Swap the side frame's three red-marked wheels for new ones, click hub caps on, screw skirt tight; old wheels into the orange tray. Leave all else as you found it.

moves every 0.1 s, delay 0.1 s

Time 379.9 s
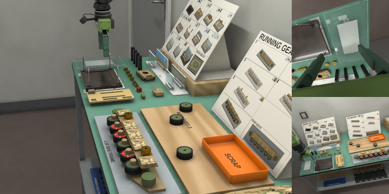C523 R455630674500600500475500597104e416460653

hold
R500495500
R500488500
R500482499500505500500
R500481499500513500500
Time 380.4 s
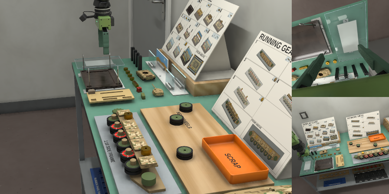C523 R455625674500600500478500598104e415456652

R500481498500517500500
R500481497500518500500
R500481495500518500500
R500481494500518500500
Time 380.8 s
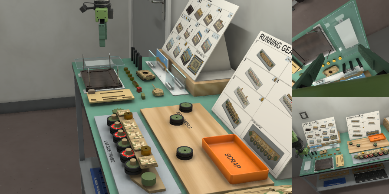C523 R455618672500600500502500600104e412451650

R499482492500518500500
R499484490500518501500
R500485488500518501500
R500486487500518500500
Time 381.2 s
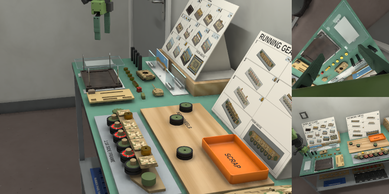C523 R455609668500600500533500594104e409442645

R499487485500517500500
R499488484500517500500
R499491483500518500500
R499492483500518500500
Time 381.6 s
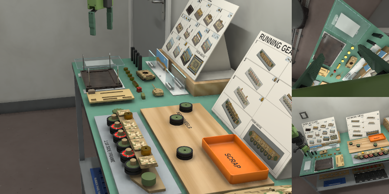C523 R455604661500600500558500582104e408437640

R500493482500518500500
R500494481500518500500
R499496481499518500500
R499496481499518500500
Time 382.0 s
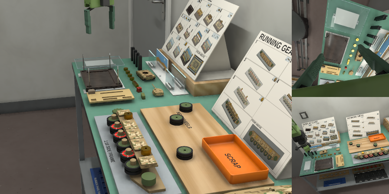C523 R454602652500600500578500562104e408434634

R499496481500518500500
R499497481500517500500
R499498481500517500500
R499499481500517500500
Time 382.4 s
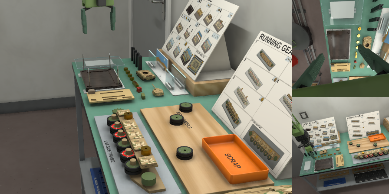C523 R454600644500600500592500539104e408432628

R500500485500514500500
R500500491500509500500
R499500495500504501500
hold
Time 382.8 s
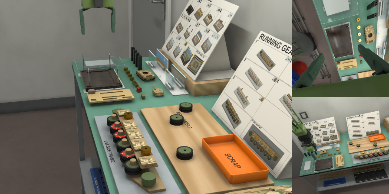C523 R454600639500600500597500524104e409431624

R500500499500500500500
hold
hold
B500498500
B500492500
